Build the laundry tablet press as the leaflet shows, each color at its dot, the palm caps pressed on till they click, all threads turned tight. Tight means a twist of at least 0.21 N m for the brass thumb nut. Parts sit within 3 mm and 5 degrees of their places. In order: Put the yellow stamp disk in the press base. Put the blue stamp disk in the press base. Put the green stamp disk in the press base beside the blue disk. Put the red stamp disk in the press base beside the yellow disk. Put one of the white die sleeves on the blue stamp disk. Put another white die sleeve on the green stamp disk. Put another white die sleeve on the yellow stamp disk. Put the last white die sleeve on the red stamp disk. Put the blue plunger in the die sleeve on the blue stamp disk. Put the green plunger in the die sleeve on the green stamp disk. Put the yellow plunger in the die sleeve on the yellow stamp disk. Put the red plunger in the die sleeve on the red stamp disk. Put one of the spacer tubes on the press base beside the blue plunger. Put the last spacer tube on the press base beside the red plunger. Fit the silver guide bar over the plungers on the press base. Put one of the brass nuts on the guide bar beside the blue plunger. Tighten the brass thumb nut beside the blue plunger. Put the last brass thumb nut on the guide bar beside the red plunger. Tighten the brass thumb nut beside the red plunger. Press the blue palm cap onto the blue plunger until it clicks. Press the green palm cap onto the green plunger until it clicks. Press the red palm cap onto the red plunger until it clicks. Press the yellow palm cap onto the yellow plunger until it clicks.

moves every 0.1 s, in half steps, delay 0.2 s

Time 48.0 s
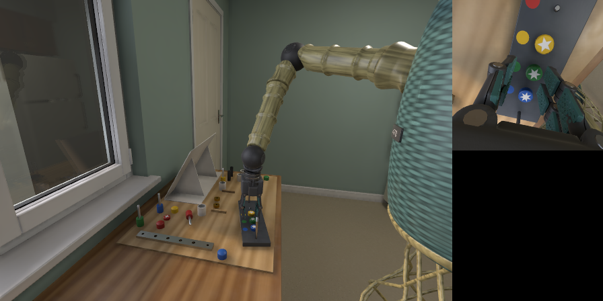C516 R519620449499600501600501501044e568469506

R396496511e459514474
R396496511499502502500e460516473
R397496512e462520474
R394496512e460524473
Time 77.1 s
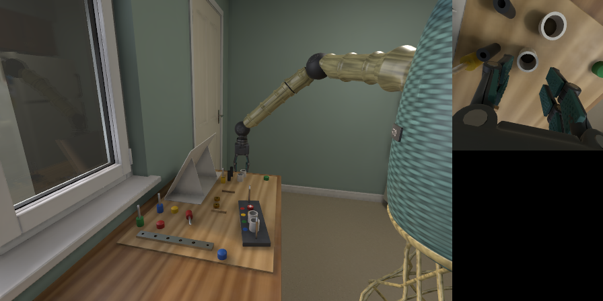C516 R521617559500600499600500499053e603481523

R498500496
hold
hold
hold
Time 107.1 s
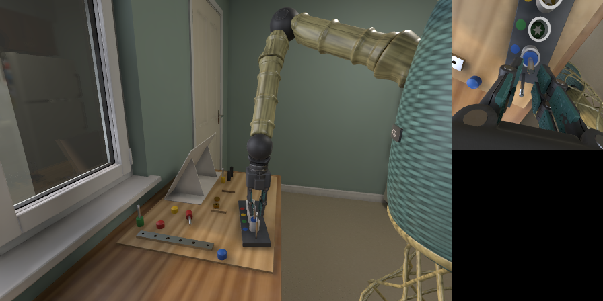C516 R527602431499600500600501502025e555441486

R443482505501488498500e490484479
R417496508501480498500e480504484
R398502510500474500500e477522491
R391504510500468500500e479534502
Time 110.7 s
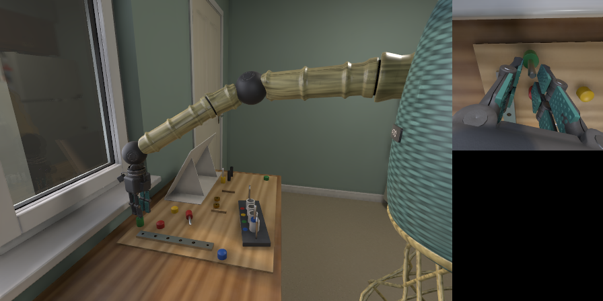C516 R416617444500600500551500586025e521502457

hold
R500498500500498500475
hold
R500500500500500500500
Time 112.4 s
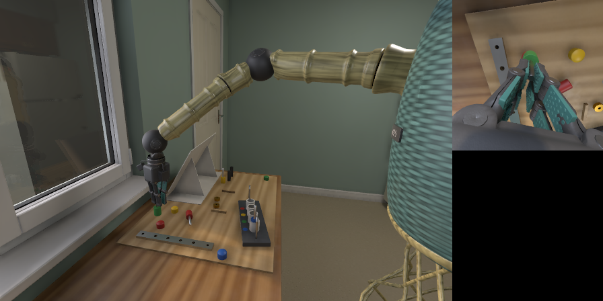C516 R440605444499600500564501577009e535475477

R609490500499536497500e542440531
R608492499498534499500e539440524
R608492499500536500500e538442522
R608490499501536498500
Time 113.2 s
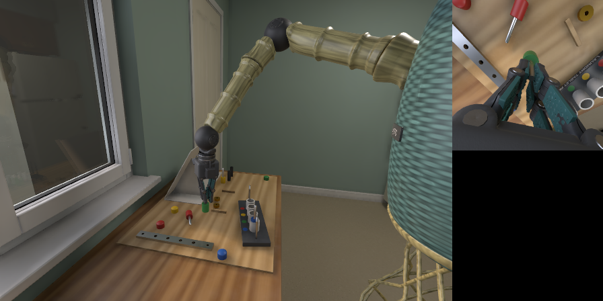C516 R486601444498600501594501535009e551448486

R608492499498534499500
R605492499499530497500e528464505
R599498500501522498500e526474508
R588504500501514498500e524486514
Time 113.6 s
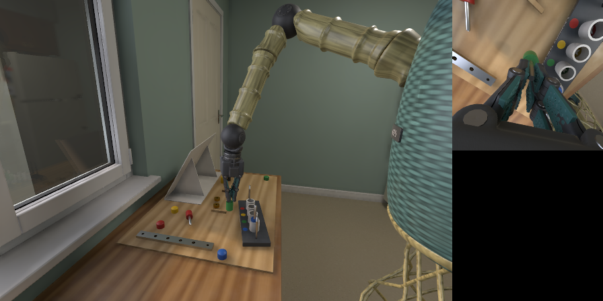C516 R512599444498600501600502508009e558438487

R562510499e514500512
R533514498e505508511
R513510499e497506501
R504504498500500500500
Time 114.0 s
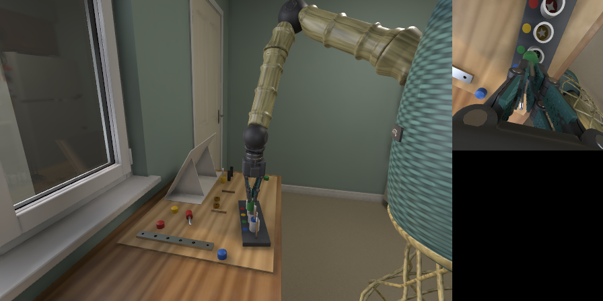C516 R525600444498600501600501501009e561438489

hold
hold
hold
R500502500
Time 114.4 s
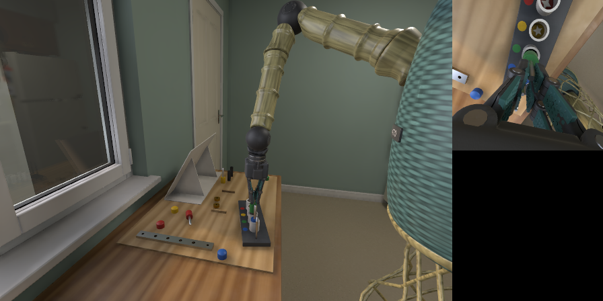C516 R526601444499600501600501501009e561438489

R500506500
R500508500
R500510500
R500510500
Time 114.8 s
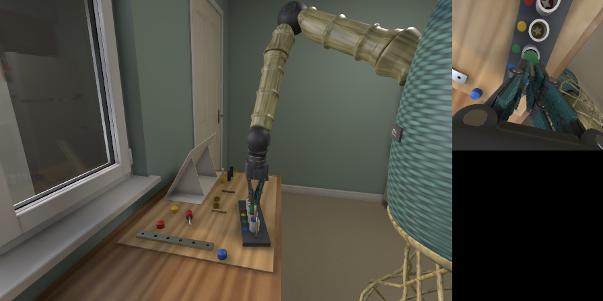C516 R526602444499600501600501501009e561439489

R500510500
R500508500
R501508498
R501510498
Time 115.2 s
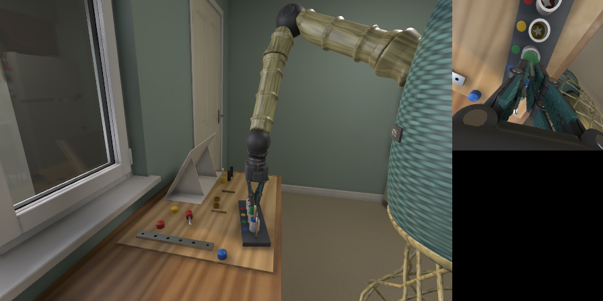C516 R526605444499600501600501501009e560441489

R498510499
R498510499
R500510500
R500510500
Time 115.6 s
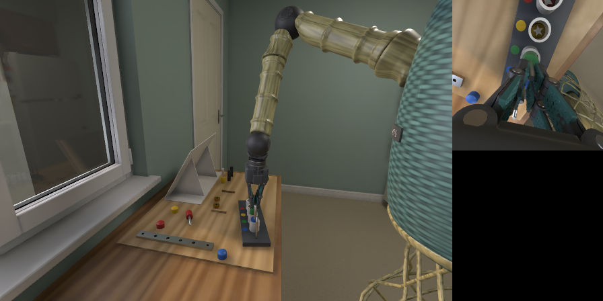C516 R526607444499600501600501501009e558443489

R500510500
R501510498
R501508498
hold
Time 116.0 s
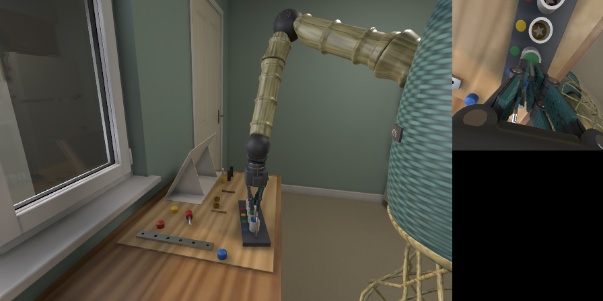C516 R526609444499600501600501501009e557445490

hold
hold
R498500499498500499516
hold
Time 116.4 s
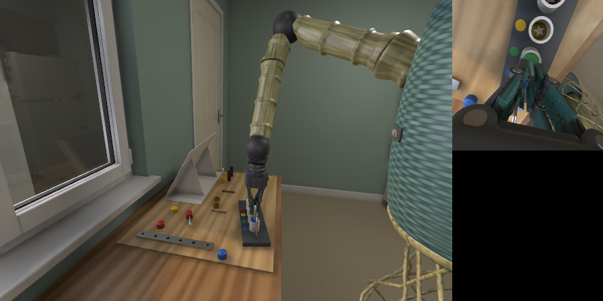C516 R527610444499600501600501501009e557446490

hold
R501500498
R501494498
R500480500
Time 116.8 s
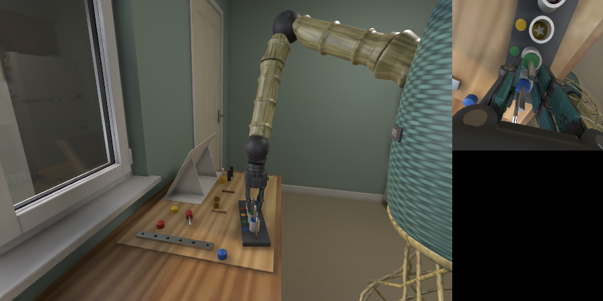C516 R526610444499600500600501501025e557445490

R500462500e518466498
R501442498e528450498
R497440508e531448494
R491458523e529462500
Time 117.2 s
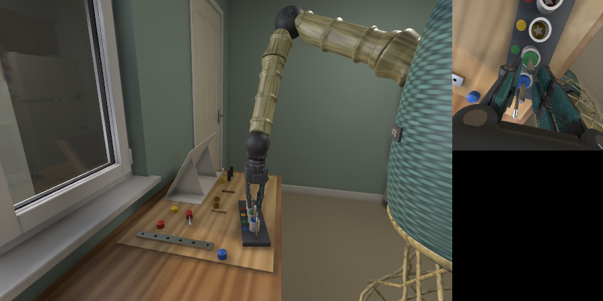C516 R526602444499600500600501501025e561439489

R484480547e531484514
R477494576e538500529
R470500596e547514542
R470504600e548524547
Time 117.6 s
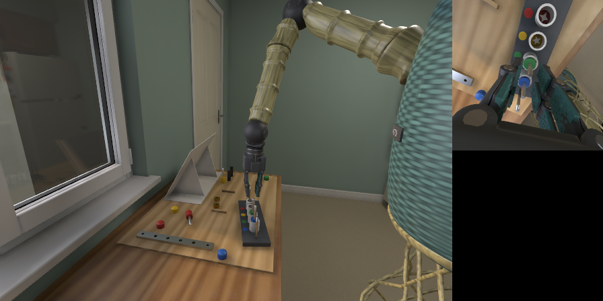C516 R522597456499600500600501501025e568434492

R470506600e548530547
R467506601e545532543
R467506601502502501500e542536541
R468506602
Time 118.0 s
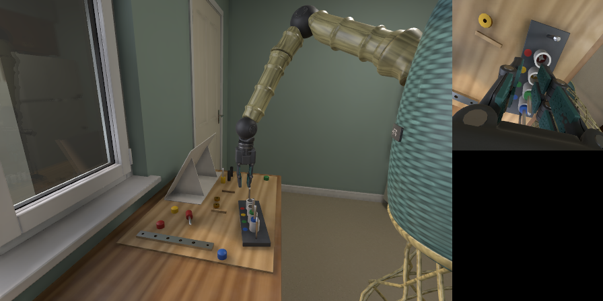C516 R517598476499600500600501501025e579440502

R468506602
R467506601500500500500
R468508599e521546526
R468508599e517546524
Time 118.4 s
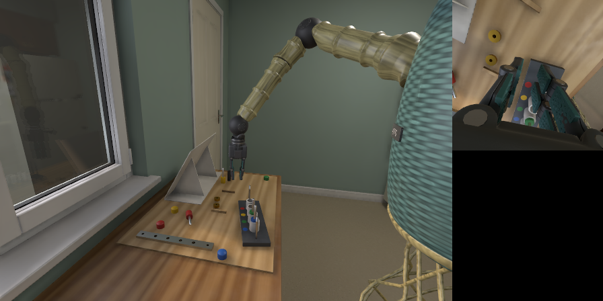C516 R509599501500600499600500500025e586449510

R468508602e511546520
R467508601e504544515
R468510599502502501500e496548512
R468510599e493548510
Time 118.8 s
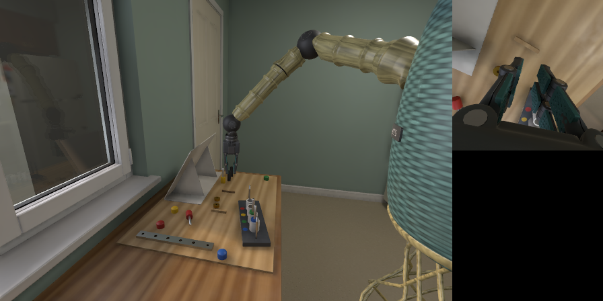C516 R503601520500600499600500500025e589459514

R470512596e485552507
R472514590e483550503
R477516572e484544501
R484514545e486532500
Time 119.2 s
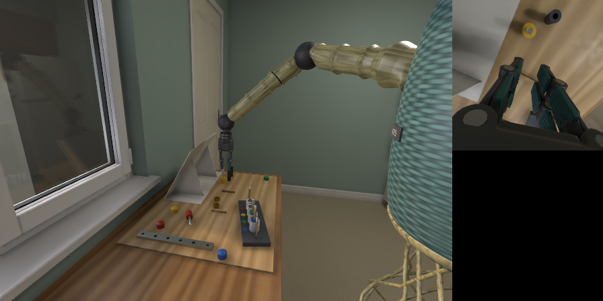C516 R497604541500600499600500499025e587470516

R491510520e489516498
R497504505503500499500e494508498
Re498500499
hold
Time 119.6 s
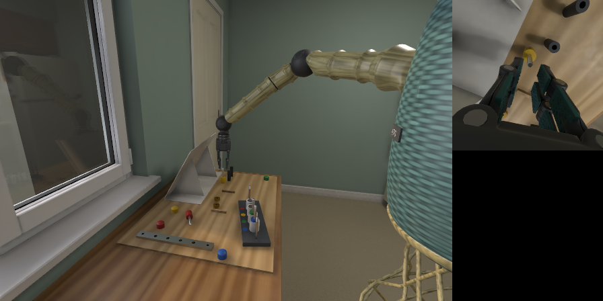C516 R495606548500600500600500499025e585475516

hold
R499510497
R501520496
R501538496
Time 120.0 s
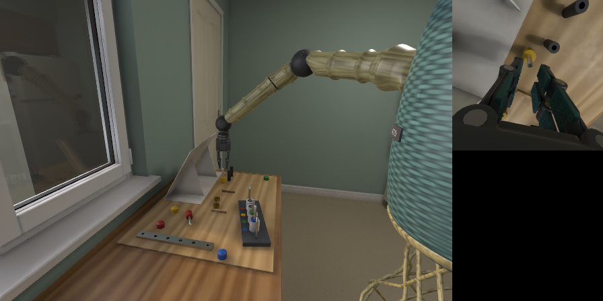C516 R495608548500600500600500499025e584475516

R499548497
R499544497
R498528499
R499512497
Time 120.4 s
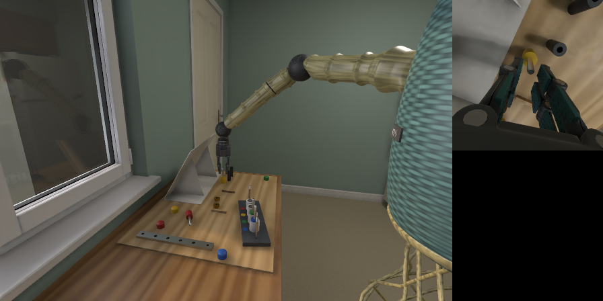C516 R495616547500600500600500499025e581481515

hold
hold
R500498500500500500475
hold
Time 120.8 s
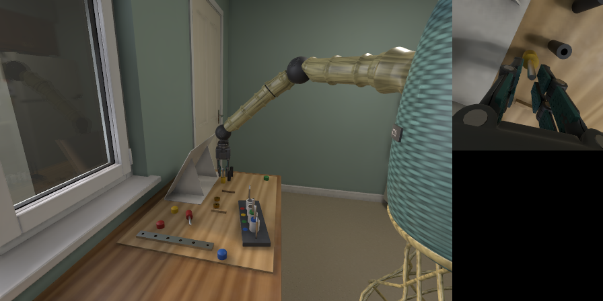C516 R495618547500600500600500499025e581482515

hold
hold
hold
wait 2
R500490490
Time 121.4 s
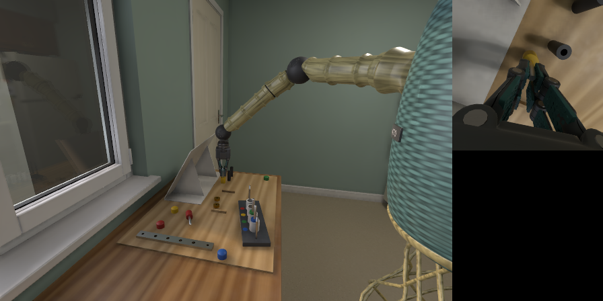C516 R495618547500600500600500499009e581482515

R501480477
R502472451
R502470426e507456497
R500468408
R502472399
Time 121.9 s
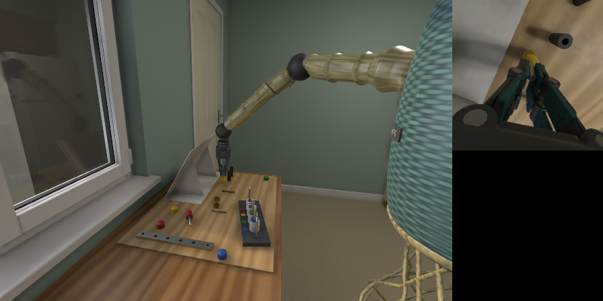C516 R495613538500600500600500499009e582475515

R504476396
R505476394498498499500
R511476396e486452481
R518478396e488452479
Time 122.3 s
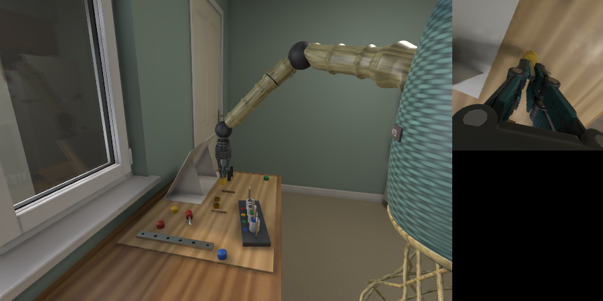C516 R495608519500600500600500500009e579463511

R527478397e487448476
R534476402e488446475
R539476405e489444473
R548478406500498500500e488448472
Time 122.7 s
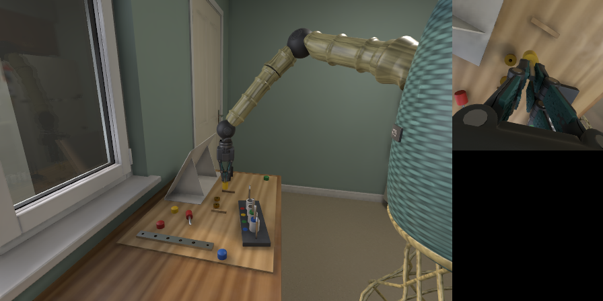C516 R500604497500600500600500500009e576452506

R556478412e489448470
R559478414e488444465
R562482417e484450463
R562486417e478454458
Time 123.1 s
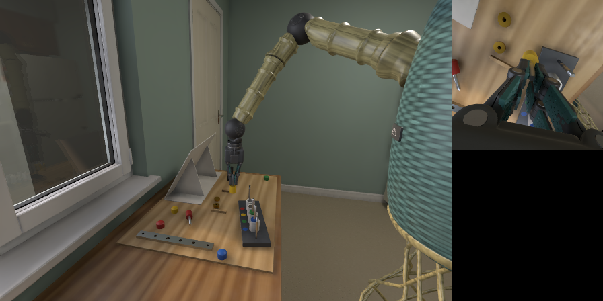C516 R510599478499600501600501501009e573439498

R559498422e466466455
R553510434e461482458
R535520456e467500475
R516522480e478512490
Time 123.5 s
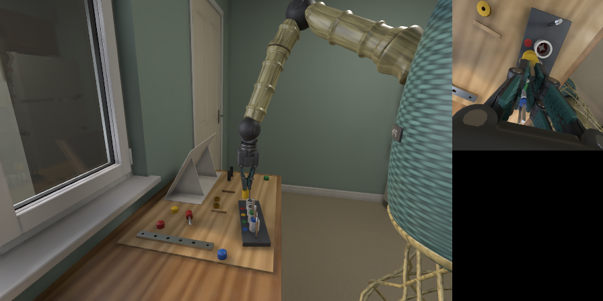C516 R525598459499600501600501501009e566431489

R505516493e488512499
hold
hold
hold
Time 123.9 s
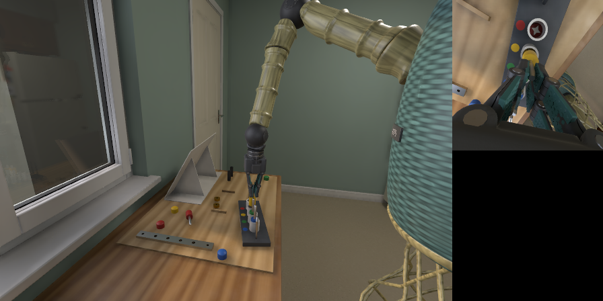C516 R527601456500600500600500501009e563433487

hold
hold
R499500502
hold
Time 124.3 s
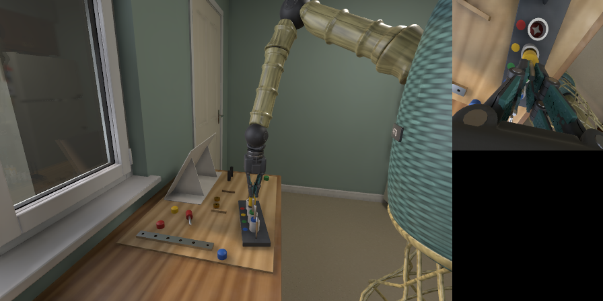C516 R527601456500600500600500501009e563433487

hold
hold
R500500500
R499504502
R499506502
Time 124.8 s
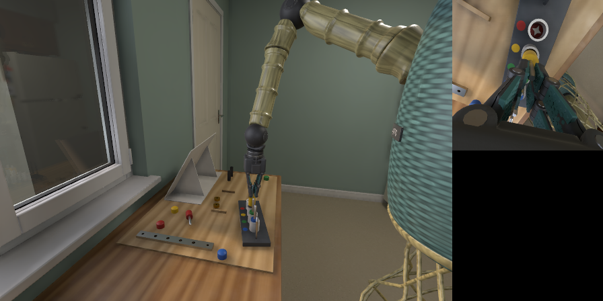C516 R527601456500600500600500501009e563433487

R500508500
R501510498
R501510498
R501510498
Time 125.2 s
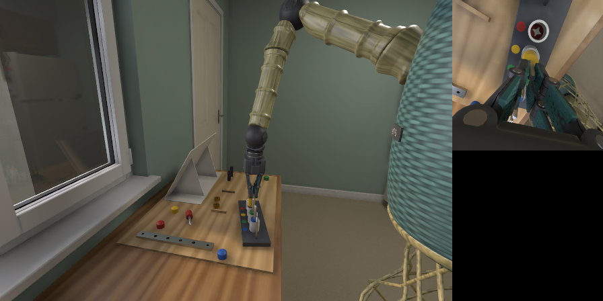C516 R526603457500600500600500501009e561435487

R498510499
R498510499
R499510497
R501510498
